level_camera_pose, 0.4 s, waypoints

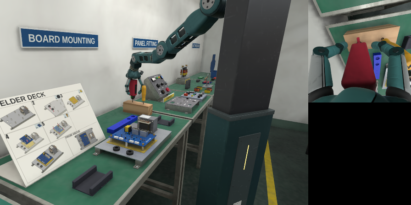R -125 326 1405, 0 100 0, 44 0 -90, 69, tips 0 -43 152, 37 21 152, -37 21 152. Base. Camera 1270, 2 27 96, 100 -6 0
R469582601500600500544500410069t500500500i500500500m500500500 B500500500

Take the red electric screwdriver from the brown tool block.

R469584601500600500544500410066t500502500i498499500m502499500
